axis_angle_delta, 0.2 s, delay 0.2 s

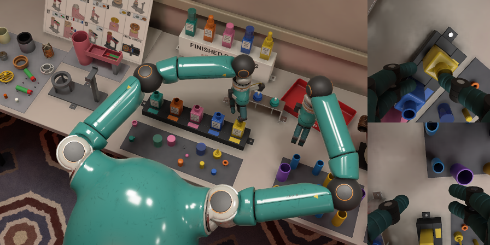R 454 -382 180, -1 1 -100, -100 6 1, 47, tips 0 -33 145, 12 31 147, -12 31 147. L 499 -166 110, -7 -7 -100, -83 -54 10, 25, tips 0 20 143, 12 -22 146, -12 -23 147. Base. Camera -477 -301 1520, 52 18 -84, 35 -94 2

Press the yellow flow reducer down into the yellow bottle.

right position: 0.2 -0.1 -0.1; rotation: 0.36 0.93 -0.01 0.1; gripper: 4.8; thumb: 0.0 0.0 0.0; index: 0.0 0.1 0.0; middle: 0.0 0.1 0.0
left position: 0.2 0.2 -1.7; rotation: 0.93 -0.35 0.04 1.5; gripper: 3.3; thumb: 0.0 0.9 0.6; index: 0.0 0.0 0.0; middle: 0.0 0.0 0.0
base: 0.0 0.0 0.0
